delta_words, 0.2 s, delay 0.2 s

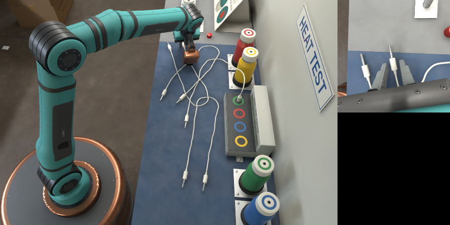R 64 888 988, -7 93 35, 99 1 17, 28. Camera 906, -1 83 56, 100 1 0

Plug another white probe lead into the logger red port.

R down 3 tipaway 0 close 28
